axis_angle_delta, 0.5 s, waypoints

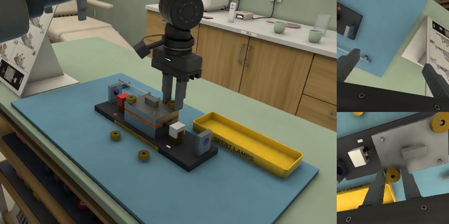R 608 -275 949, 0 0 -100, 30 95 0, 29. L 626 70 1098, 0 0 -100, 0 100 0, 110. Camera 50 -554 1258, 78 40 -48, 49 -87 7

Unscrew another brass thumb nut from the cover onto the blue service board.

right position: 0.0 0.0 0.0; rotation: 0.00 0.00 1.00 65.9; gripper: 1.7
left position: 0.0 0.0 0.0; rotation: -0.54 -0.72 -0.43 0.1
